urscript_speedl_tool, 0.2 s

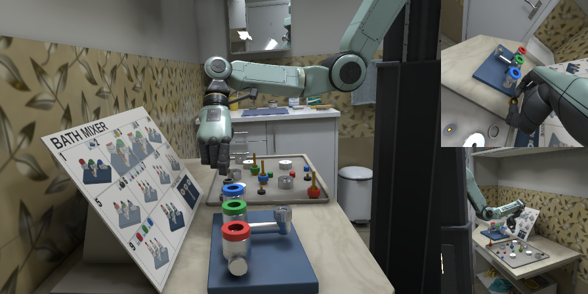R -8 237 727, 0 100 7, -14 7 -99, 8, tips 22 36 129, 24 73 130, 8 54 78, -13 50 69. Base. Camera 337, -2 23 97, 100 7 0

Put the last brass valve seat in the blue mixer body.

speedl(in_tool([0.062, 0.210, -0.070, -0.10, 0.04, 0.04]), a=5)
rq_move(255)
set_thumb([0.000, 0.000, 0.000])
set_index([0.000, 0.000, 0.000])
set_middle([0.000, 0.000, 0.000])
set_ring([0.000, 0.000, 0.000])
set_base([0.000, 0.000, 0.00])
